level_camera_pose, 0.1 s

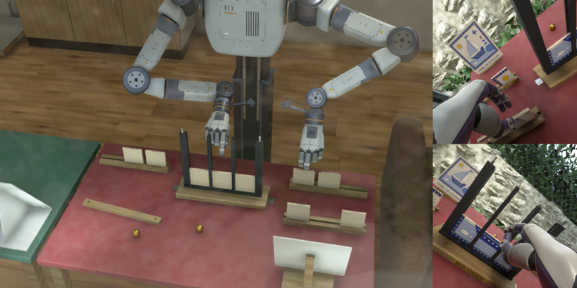R -31 1292 1509, -9 87 -49, -15 -50 -85, 0, tips 33 78 95, 29 110 121, 5 41 64, -10 37 59, -22 37 54. L 259 1298 1447, 0 100 0, 22 0 98, 17, tips 16 -31 125, 24 -62 125, 6 -63 126, -10 -40 66, -21 -39 60. Base. Camera 1419, -2 64 77, 100 4 0
R492823627491587451485450415000t500500500i500500500m500500500r500500500l500500500 L565824612500600500522500598017t500500500i500500500m500500500r500500500l500500500 B500500500

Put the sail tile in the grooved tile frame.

R493822621491587451485450415000t501500501i500501500 Lm500499500
